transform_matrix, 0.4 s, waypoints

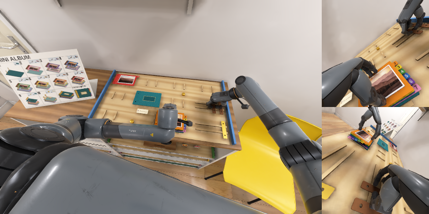R 618 -153 16, 0 0 -100, -1 100 0, 6, tips 17 29 108, 25 59 110, 6 44 66, -13 40 58. L 439 72 59, 0 0 -100, -98 -20 0, 67, tips 17 -5 124, 27 -89 125, 6 -89 125, -16 -88 121. Base. Head 19 56. Camera 117 23 644, 53 18 -83, 32 -95 0
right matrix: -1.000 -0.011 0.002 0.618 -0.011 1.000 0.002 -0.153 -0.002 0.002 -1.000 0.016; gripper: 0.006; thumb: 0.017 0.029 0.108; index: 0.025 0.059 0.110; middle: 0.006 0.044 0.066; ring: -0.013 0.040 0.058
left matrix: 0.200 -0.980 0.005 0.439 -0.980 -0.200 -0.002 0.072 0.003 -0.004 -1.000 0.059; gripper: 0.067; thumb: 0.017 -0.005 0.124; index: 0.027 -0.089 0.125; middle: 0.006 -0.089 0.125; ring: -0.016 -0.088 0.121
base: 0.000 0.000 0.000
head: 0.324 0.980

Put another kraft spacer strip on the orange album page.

right matrix: -1.000 -0.011 0.002 0.619 -0.011 1.000 0.002 -0.153 -0.002 0.002 -1.000 0.018; gripper: 0.000; thumb: 0.018 0.037 0.105; index: 0.024 0.050 0.105; middle: 0.006 0.045 0.063; ring: -0.013 0.043 0.056
left matrix: 0.200 -0.980 0.005 0.439 -0.980 -0.200 -0.002 0.073 0.003 -0.004 -1.000 0.067; gripper: 0.068; thumb: 0.017 -0.004 0.124; index: 0.028 -0.088 0.125
head: 0.327 0.979
